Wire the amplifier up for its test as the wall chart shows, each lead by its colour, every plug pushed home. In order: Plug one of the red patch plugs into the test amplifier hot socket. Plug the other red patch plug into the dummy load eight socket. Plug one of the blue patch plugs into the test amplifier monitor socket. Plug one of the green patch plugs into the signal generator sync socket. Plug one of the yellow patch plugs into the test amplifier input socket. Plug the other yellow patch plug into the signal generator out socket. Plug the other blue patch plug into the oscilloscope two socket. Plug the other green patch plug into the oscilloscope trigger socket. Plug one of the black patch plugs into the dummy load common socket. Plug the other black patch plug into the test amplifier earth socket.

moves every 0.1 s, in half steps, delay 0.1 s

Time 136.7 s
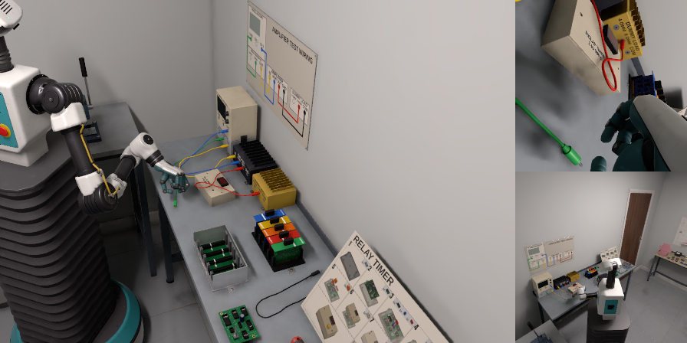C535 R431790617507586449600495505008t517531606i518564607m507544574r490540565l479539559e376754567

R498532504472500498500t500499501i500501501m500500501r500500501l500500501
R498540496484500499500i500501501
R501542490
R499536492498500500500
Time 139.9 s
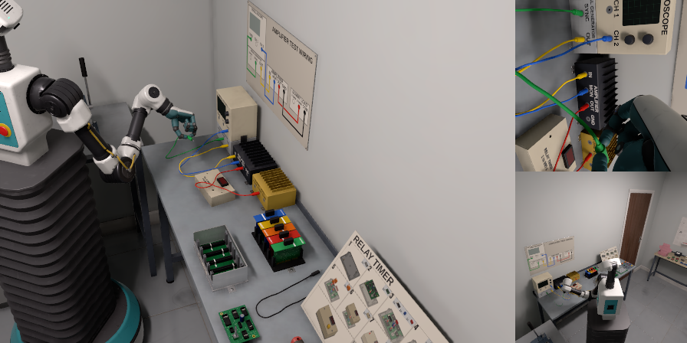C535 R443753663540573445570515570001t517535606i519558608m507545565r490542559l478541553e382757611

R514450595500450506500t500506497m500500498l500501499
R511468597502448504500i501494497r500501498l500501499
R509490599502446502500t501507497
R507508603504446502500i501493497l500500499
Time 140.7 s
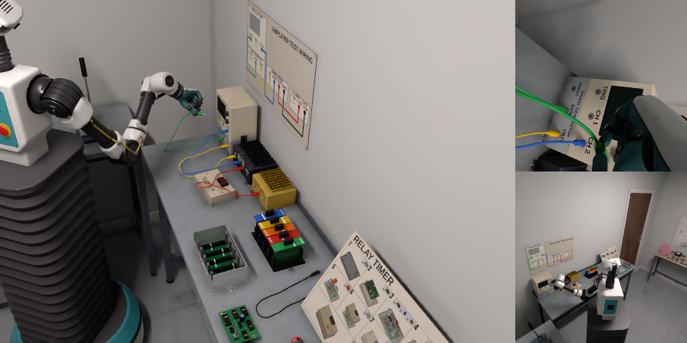C535 R448750700563575479514515598001t517535606i518558608m507545563r490543556l478542551e385751629

R506562591514454497500
R504570588516454497500
R506572583518456495500
R509570575516462495500
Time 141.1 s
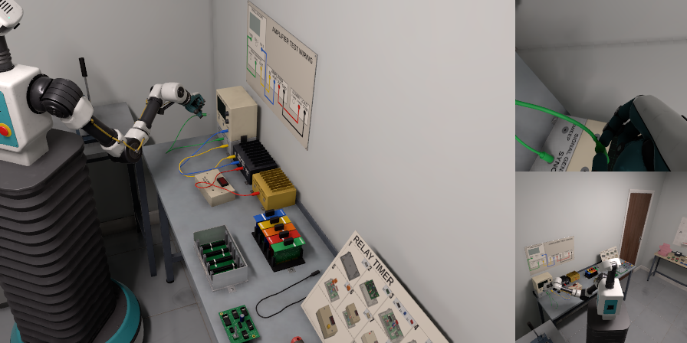C535 R450764722566575508480507598001t517535606i518558608m507545563r490543556l478542551e386750631

R518558557514472497500
R523546540510482499500
R525530522
R519518509
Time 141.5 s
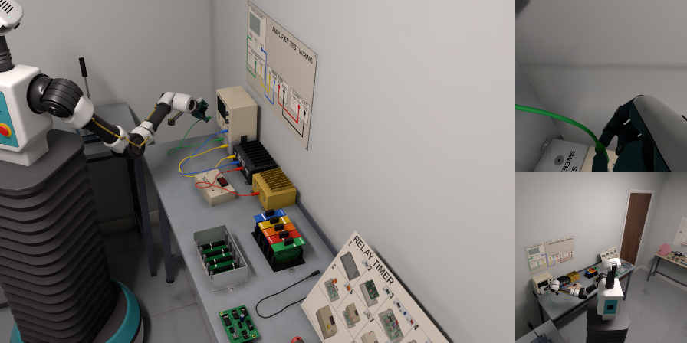C535 R454774733565572525464500593001t517535606i518558608m507545563r490543556l478542551e388747634

R510504503i501494497
R502500498t500504498i501496498
Rt500503498i501497498m500500501r500500501l501500501
Rl501499502
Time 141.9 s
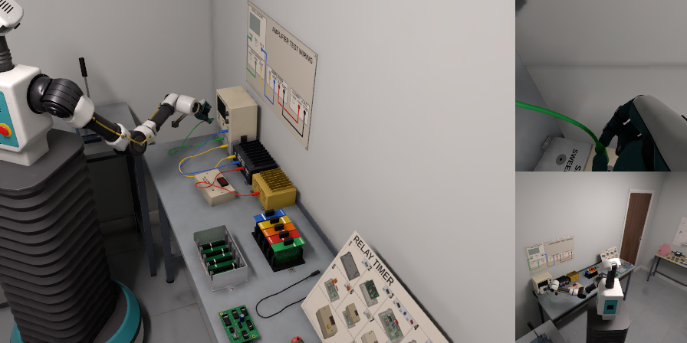C535 R456776734565572526463500593001t517535606i518558608m507545563r490543556l478542551e389745636

Rm500500502r500499502
hold
hold
R496496496
hold
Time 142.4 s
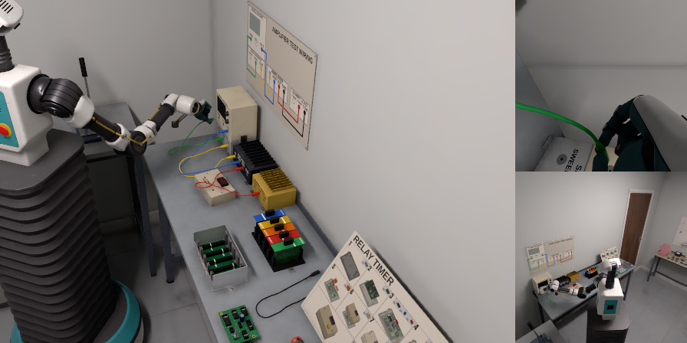C535 R456776734565572526463500593001t517535606i519558608m507545565r490542558l479541553e389745636

hold
hold
R500494500
R504492500500500502500
R508490501
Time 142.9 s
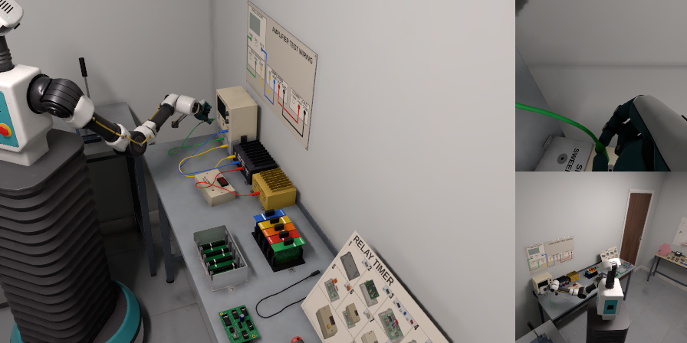C535 R456776734565572526463500593001t517535606i519558608m507545565r490542558l479541553e389745636

R510490503498502502500
R510490503
R510492505
R508496503
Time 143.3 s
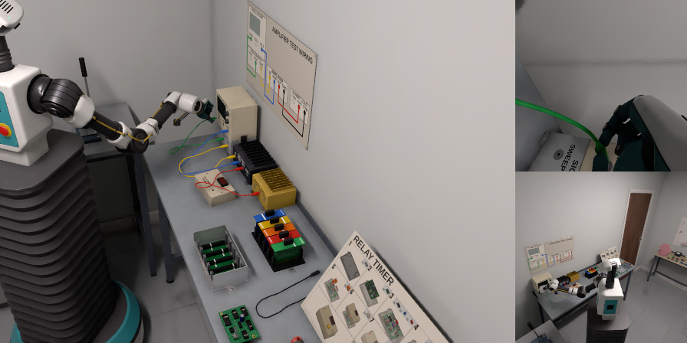C535 R459775735564573524464500593001t517535606i519558608m507545565r490542558l479541553e391743637

R506494502
hold
R500496498
hold
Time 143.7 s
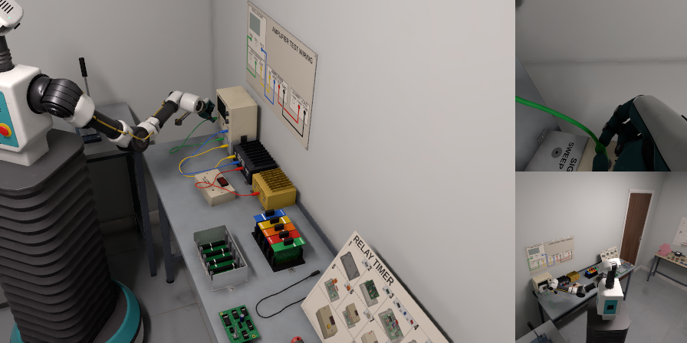C535 R460775735564573525464500593001t517535606i519558608m507545565r490542558l479541553e392742638

hold
hold
R500496500t501506498i500495498
R502498500t501508497i501493497m500500499r500500499
Rr500501498l500501499
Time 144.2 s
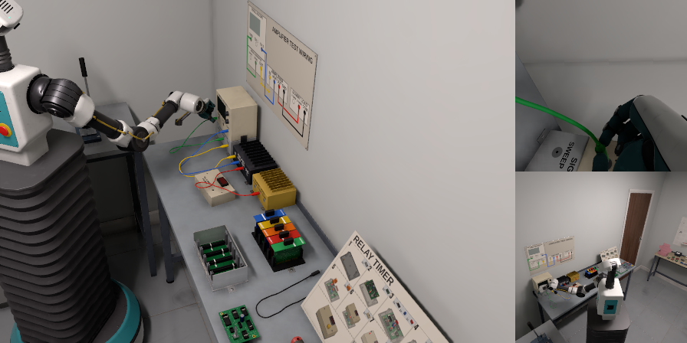C535 R460775735564573524464500593001t517535606i518558608m507545565r490542558l479541553e392742638

R502496500t501509496i502491495m500500498
R504496502t501511495i502489494
R506496502t502512494i502488493l500500499
R506496502t502514493i502486492
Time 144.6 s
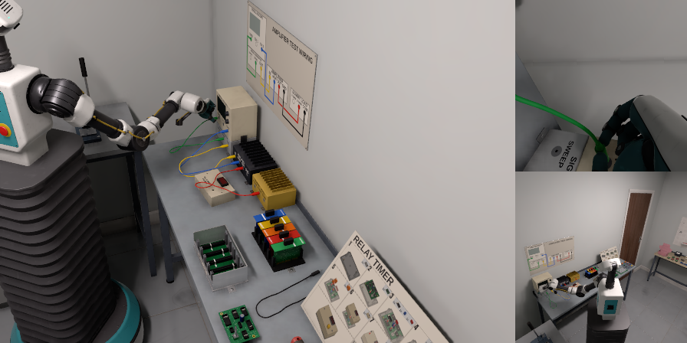C535 R461775735564573524464500593001t517535606i519558608m507545563r490543557l478542552e392741639

R506496502t502515491i503485490
R506496502t502516491
R508496503i502485490
hold
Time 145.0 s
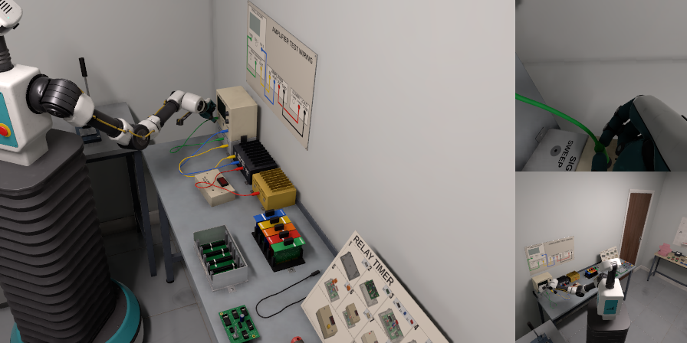C535 R461775736564573524464500593001t518535606i518558608m507545563r490543556l478542551e393740640

hold
hold
R502498500500500500500t500509496i501492496
R500498500t499500500i500499500
R496500500t500498500i500502500
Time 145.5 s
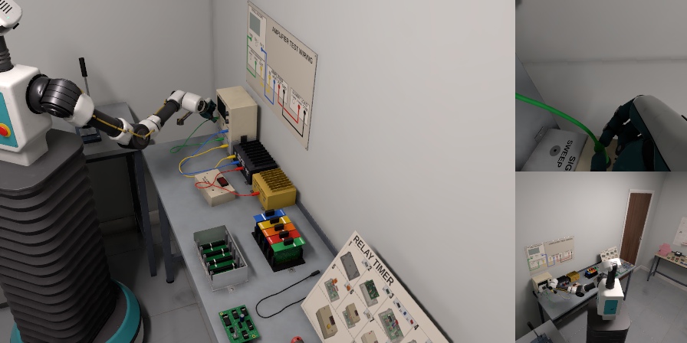C535 R461775736564573525464500593001t518535606i518558608m507545563r490543556l478542551e393740640

R492500497t500496500i500504500
R484500495
R476498492
R475494490t499500500i500501500m500499505r500499502l501499504
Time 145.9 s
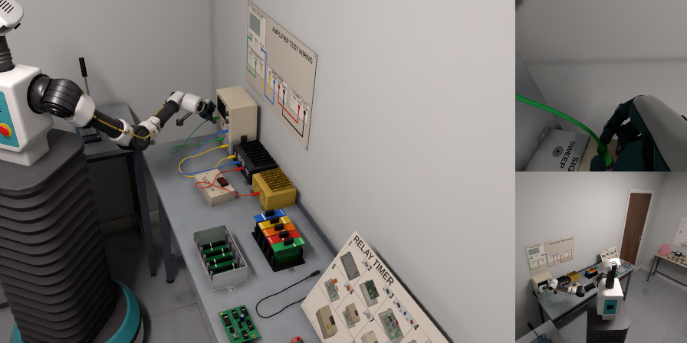C535 R461776736564573524464500593007t518531606i518561608m507545563r490543556l478542551e392741639

R479496491t499505500i500495500m499499511r500497510l501497509
Ri500495500
Ri500495500
R500496500t500502500i500495500
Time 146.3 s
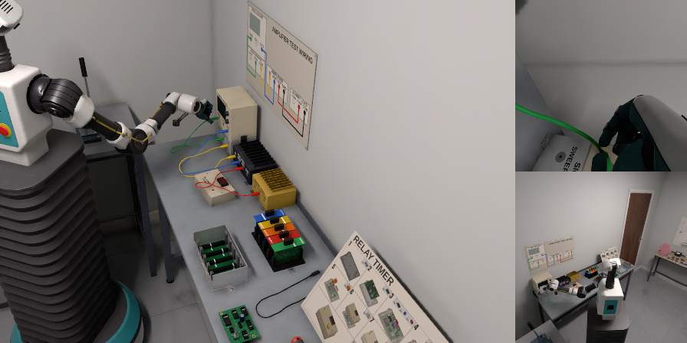C535 R457776734564573525464500593000t517535606i518558608m506543573r490540565l479539559e390744637

R500496502t500502500i500495500
R500496500i501495500
R500496500t501503498i501495497r500500499
Rt502512493i503488492m500500497r500500497l500501498
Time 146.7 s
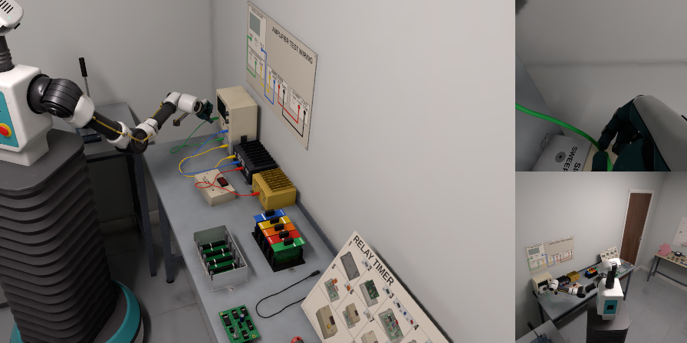C535 R458776735564573524464500593000t518536607i519554609m506543574r490540566l479539560e391743638

R504496500t502520487i504481486l501500497
R508494503m500500497r500500497l501500497
R514494503t501514492i503486491m500500497r500500497l501501497
R518492503t501516490i503484489m500500497r500500497l501501497
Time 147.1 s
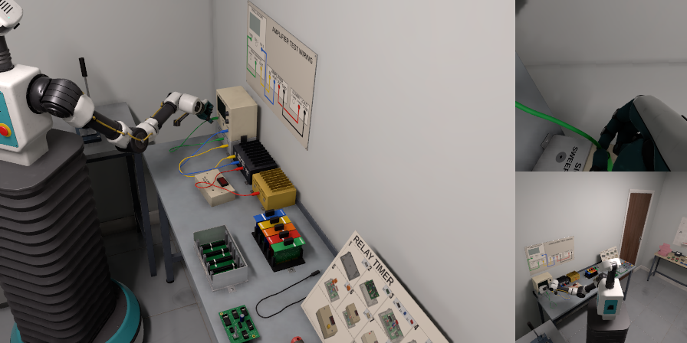C535 R458776735563574524464500593000t519539605i519552607m506543571r490540563l479539557e391743638

R522494506t502518489i504482487m500500497r500500497
R524494506t502521487i504481485m500500497r500500497l500500498
R524494506t502522486i504480484m500500497l500500498
R524492506m500500497r500501498l500500498
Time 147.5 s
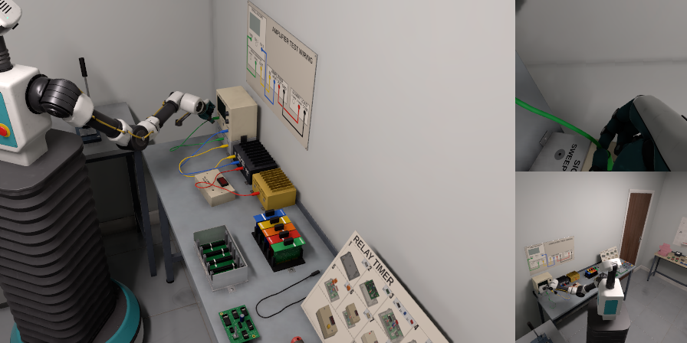C535 R460776735563574524464500593000t519539604i520551606m506543567r490540559l479540554e392741639

Rm500500497r500501498l500501498
Ri504480486m500501498
hold
Rm500501499r499501499l500501499
R512492503t502519489i504482488m500501500r499501500l500501500
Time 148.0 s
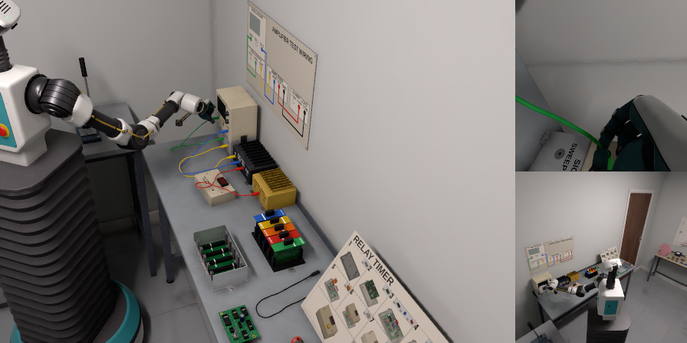C535 R460777735563574525464500593000t519539603i520551606m506544563r490541557l479541551e392741640

R498492500t500509496i501493495m500499505r500500503l500499501
R492492497t499497502i499506501m500501507r500501506l501498506
R490492497t498492504i498511502m500500508r500499507l501498507
R490492497t498490503i496512501m500500506
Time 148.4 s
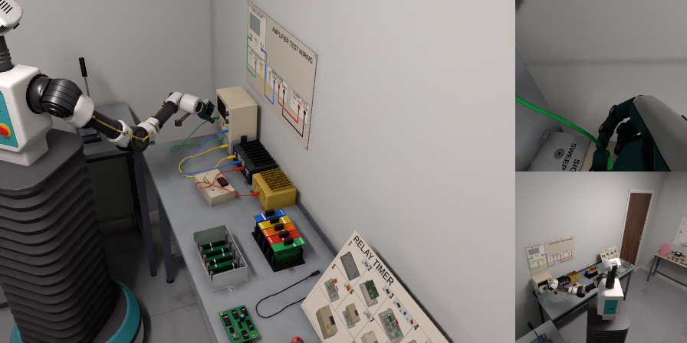C535 R460776735564573525464500593000t519539604i521553606m506544567r490541560l478540553e392742638

R490486497i497509501m500499504r500500502l500500503
R488476497t500495499i499505500m500499503r500500502
R486462495l500500501
R479450487500500502500t500499500
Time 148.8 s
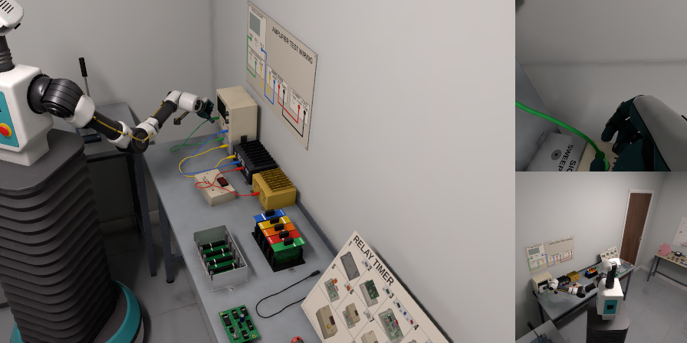C535 R458774735564573525464500593011t517528606i517566608m506544574r490541565l479539559e391743638

R472438476500500504500
R469434458499500510500
R470434440499502516500
R471440428496502522500
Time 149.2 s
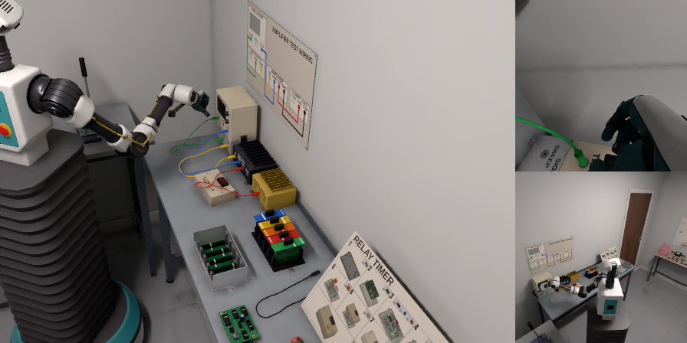C535 R453763729561576524464499593012t518528607i517566607m506543575r490540566l479539559e392745634

R473446424496502522500
R478456434497500520500
R483468451497500516500
R488478471497500510500
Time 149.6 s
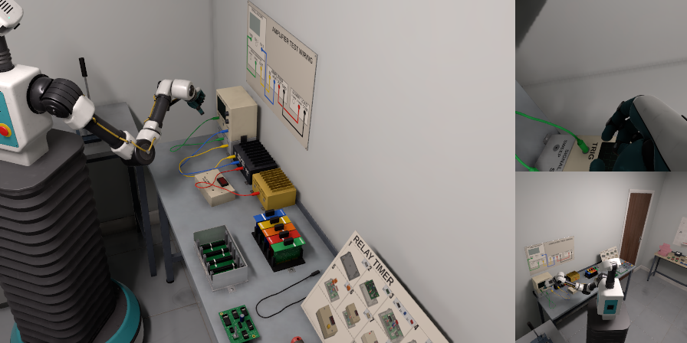C535 R448754716551583523465496594012t518528607i517566607m506543575r490540566l479539559e399746621

hold
hold
hold
hold
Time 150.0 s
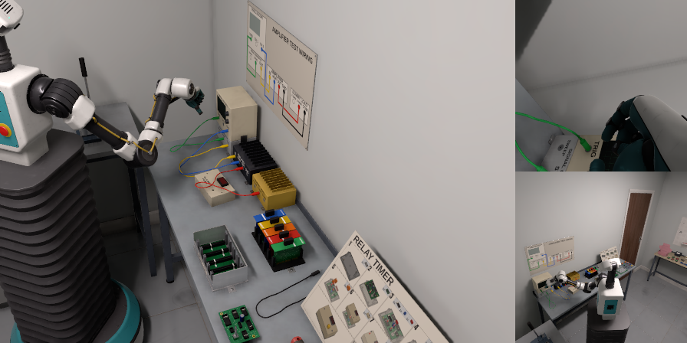C535 R447752714548585522466495594012t518528607i517566607m506543575r490540566l479539559e402745618

hold
B499499500
B496496499
B493493498
R498496494500500500500 B491490497
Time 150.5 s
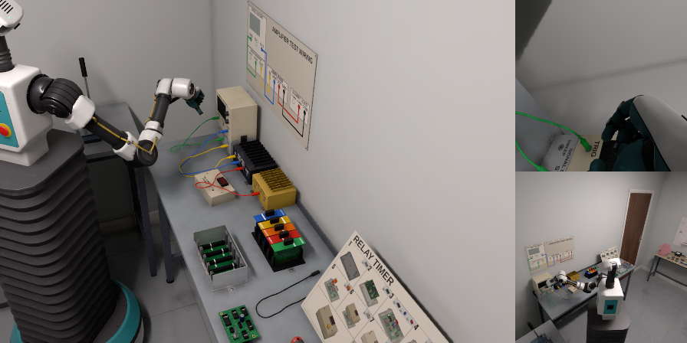C535 R448752713548585522466496594012t518528607i517566607m506543575r490540566l479539559e403745617

B489487497
B486484496
B483482495
B481479494
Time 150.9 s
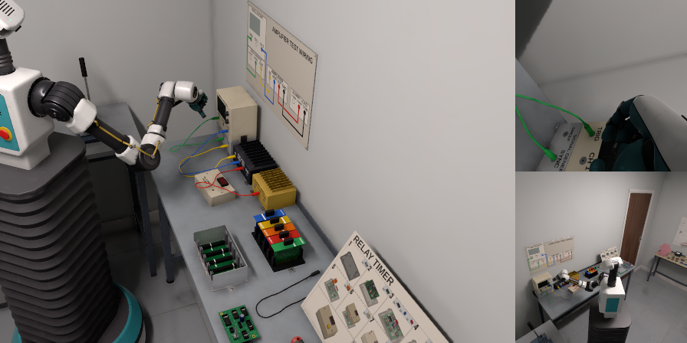C535 R452752706548585521466496594012t518528607i517566607m506543575r490540566l479539559e406744610

B479477494
B477475494
B475473493
B473471492
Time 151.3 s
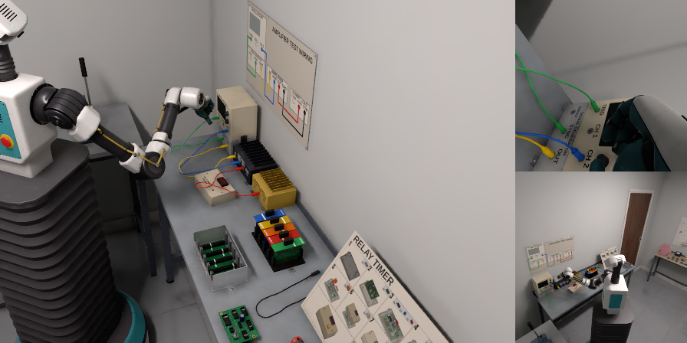C535 R460752692548585520468496595012t518528607i517566607m506543575r490540566l479539559e412745597

B471469492
B470468492
B469467491
B468466491
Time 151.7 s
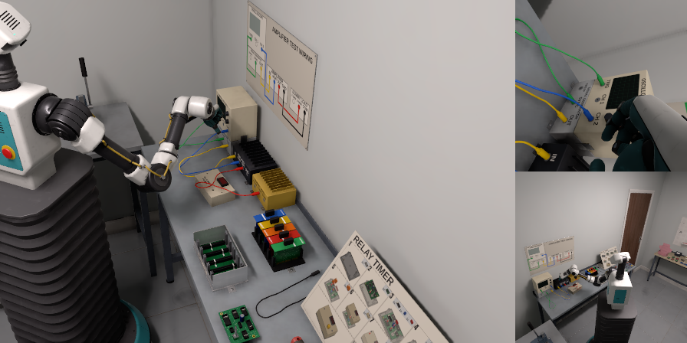C535 R469752676549585519470496595012t518528607i517566607m506543575r490540566l479539559e420745579

B467464491
B467463490
B467464490
B467464490
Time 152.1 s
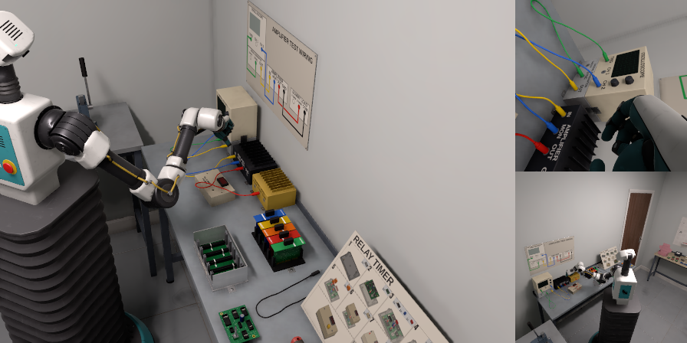C535 R481752651549585518473496596012t518528607i517566607m506543575r490540566l479539559e429745559

B466464491
B466464491
B467465491
B468465490
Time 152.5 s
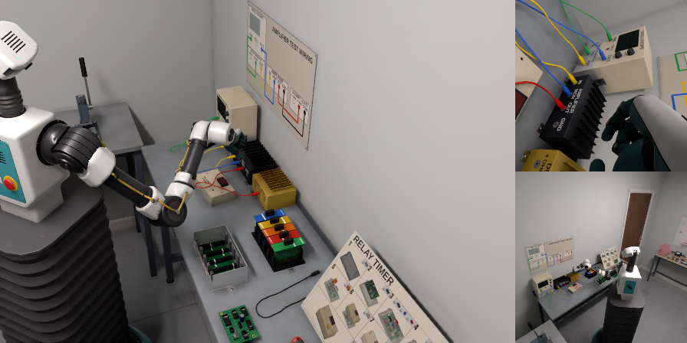C535 R492752628550585516476496597012t518528607i517566607m506543575r490540566l479539559e437745538

B469466491
B470467491
B471469492
B473471492
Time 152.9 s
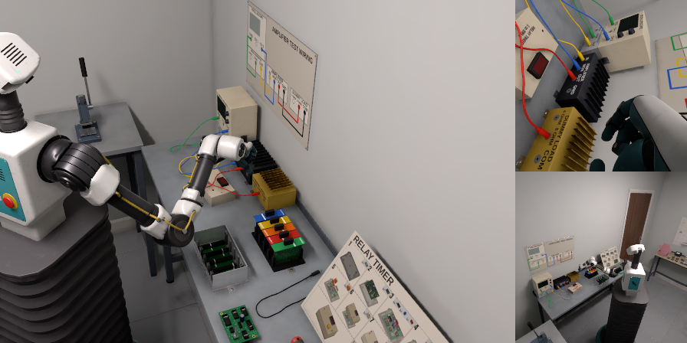C535 R502752606550585515478496597012t518528607i517566607m506543575r490540566l479539559e445745517

B475473493
B477475493
B479477494
B481479495
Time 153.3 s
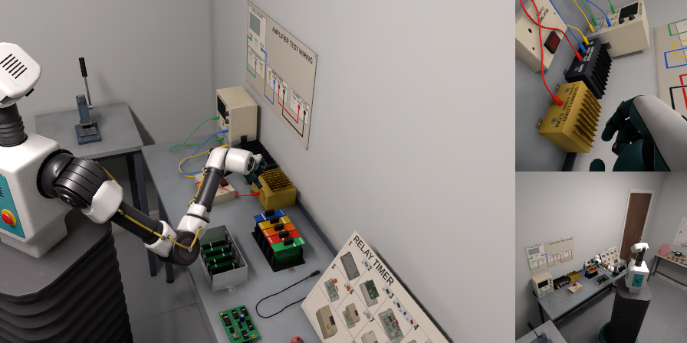C535 R510752588551585514480496598012t518528607i517566607m506543575r490540566l479539559e450745501

B483482496
B485484496
B488487496
B491490497
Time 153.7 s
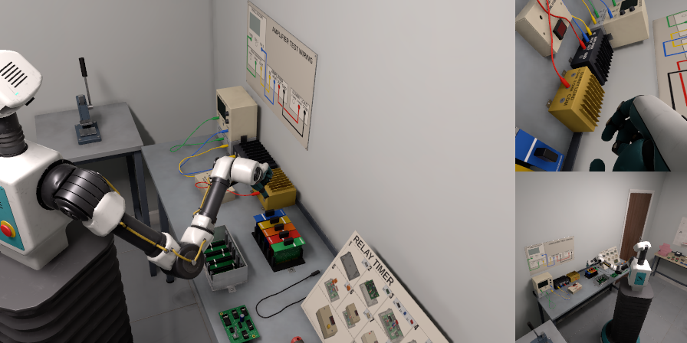C535 R514752576551585513482496598012t518528607i517566607m506543575r490540566l479539559e454745489

B494493498
B496496499
hold
hold
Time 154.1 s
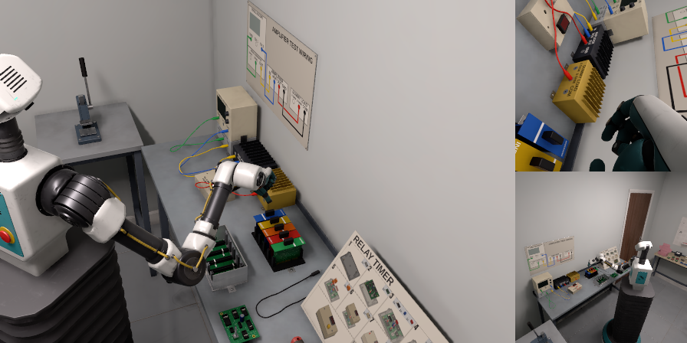C535 R516752571551585513482496598012t518528607i517566607m506543575r490540566l479539559e455745485

E501500
E513501
E539504
E572507
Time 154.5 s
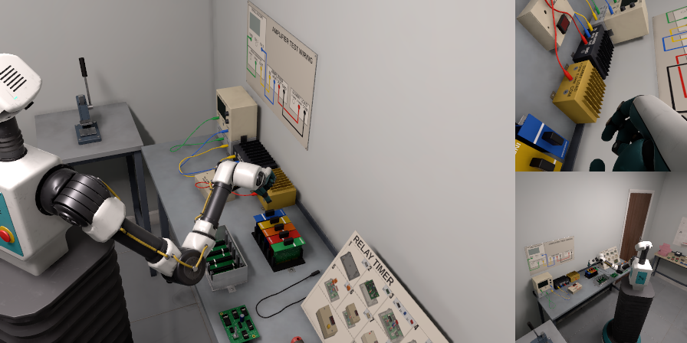C535 R516752571551585513482496598012t518528607i517566607m506543575r490540566l479539559e455745484

E598509
E608510
E596509
E567506
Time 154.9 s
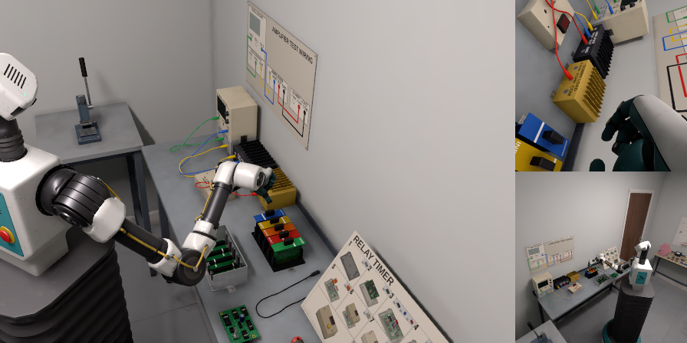C535 R516752571551585513482496598012t518528607i517566607m506543575r490540566l479539559e455745484

hold
hold
hold
hold
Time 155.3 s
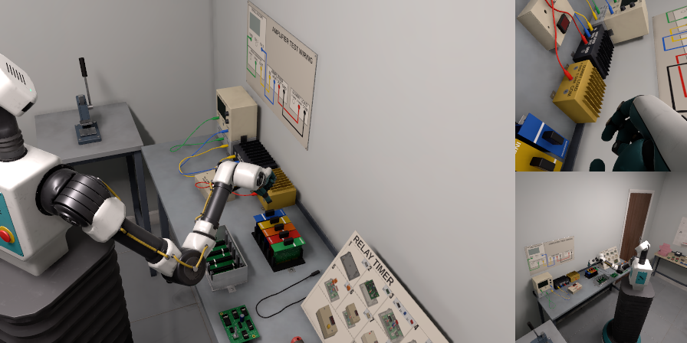C535 R516752571551585513482496598012t518528607i517566607m506543575r490540566l479539559e455745484

hold
hold
R506500492
R517504480499498497500
R537514459501496494500
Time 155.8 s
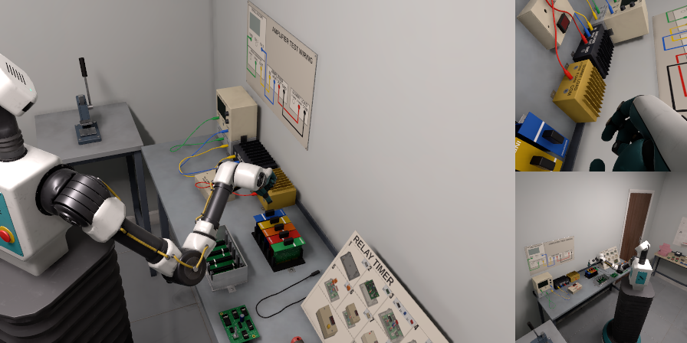C535 R517753570551585513482496598012t518528607i517566607m506543575r490540566l479539559e455744484

R552520444500494491500
R563524431500494491500
R566524429500494491500
R566524426502494492500
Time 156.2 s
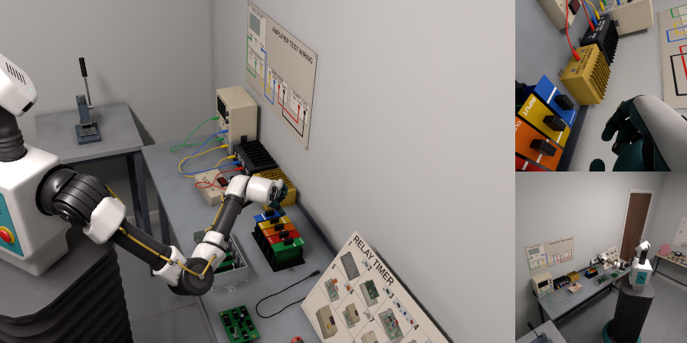C535 R526757561554583514479497598012t518528607i517566607m506543575r490540566l479539559e462740471

R567524424500494491500
R568524418500496491500
R568526418500496491500
R562530420502494492500
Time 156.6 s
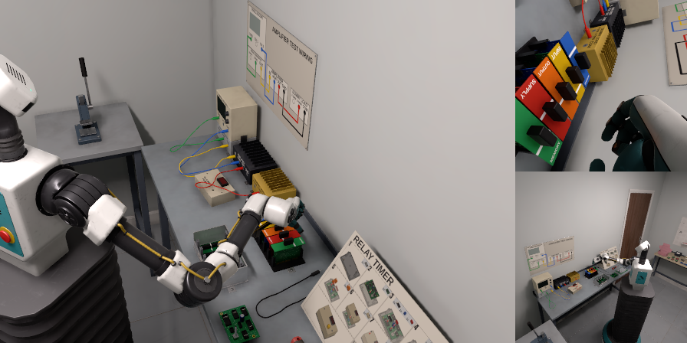C535 R542762544559579517475498597012t518528607i517566607m506543575r490540566l479539559e468730455

R557536426502494492500
R547552439504494493500
R536566456504492493500
R523580478506492492500
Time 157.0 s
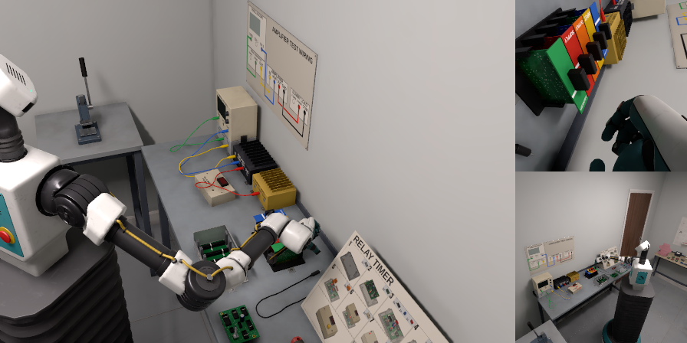C535 R553771531562576521471497596012t518528607i517566607m506543575r490540566l479539559e471722448

R511582497506492492500
R500568509505494494500
R496546512
R495520509501498498500
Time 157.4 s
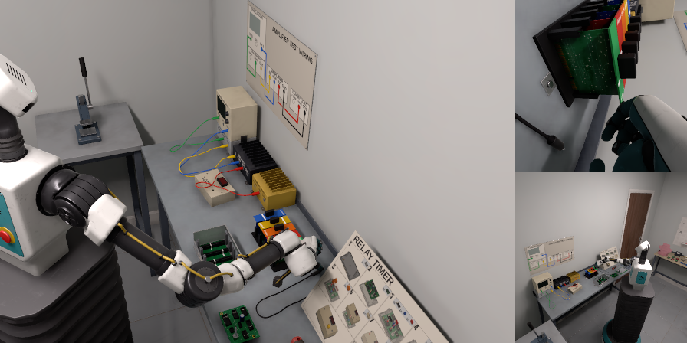C535 R556786530564572527466495594012t518528607i517566607m506543575r490540566l479539559e469728455

R496504503
hold
hold
hold
hold
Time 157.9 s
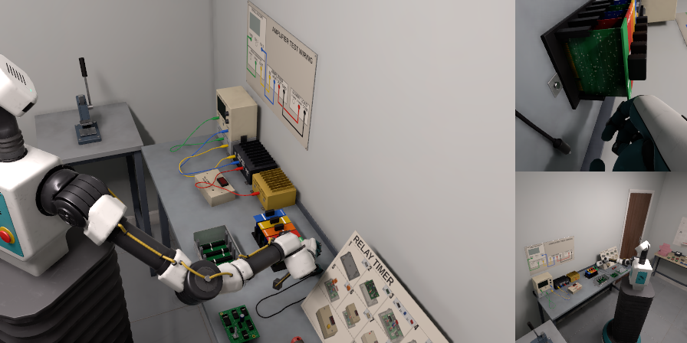C535 R555788531564572528466495594012t518528607i517566607m506543575r490540566l479539559e468730457

R497494501
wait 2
R496510500500498500500t500502499i500499500m500500499
R495526497t500505498i500496499m500500497r500500498l500500498
R492546498500496500500t500502500i500499500m500500499r500500501l501500500
R493554496500496500500t500499500m500500501r500500501l500500501
